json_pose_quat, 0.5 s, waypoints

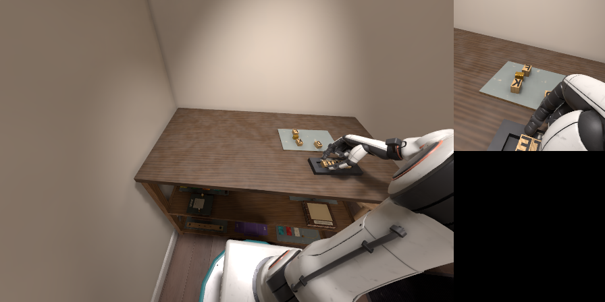R 490 -225 42, -5 48 -88, 100 9 -1, 19, tips 22 39 176, 22 95 177, 10 64 89, -15 61 80, -31 59 73. Base. Camera 21 164 546, 69 8 -72, 11 -99 0
{"arm": {"position": [0.490, -0.225, 0.042], "rotation": [0.186, -0.654, -0.715, -0.164], "gripper": 0.019, "thumb": [0.022, 0.039, 0.176], "index": [0.022, 0.095, 0.177], "middle": [0.010, 0.064, 0.089], "ring": [-0.015, 0.061, 0.080], "little": [-0.031, 0.059, 0.073]}, "base": [0.000, 0.000, 0.000]}

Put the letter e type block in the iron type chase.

{"arm": {"position": [0.490, -0.225, 0.046], "rotation": [0.186, -0.654, -0.715, -0.165], "gripper": 0.021, "index": [0.022, 0.096, 0.178], "middle": [0.009, 0.061, 0.105], "ring": [-0.013, 0.057, 0.094], "little": [-0.031, 0.055, 0.084]}}
